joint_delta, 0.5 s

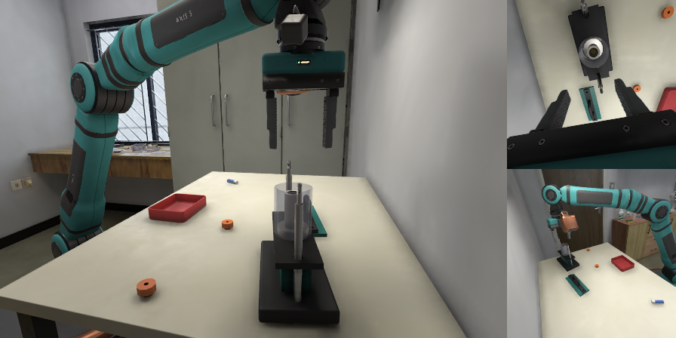R joints 12 26 57 0 98 -121, 881 -171 1046, 0 1 -100, -95 -33 0, 70. Camera 961 -565 1090, -36 91 -22, 93 36 -2

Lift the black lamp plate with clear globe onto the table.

R535518484497497465500
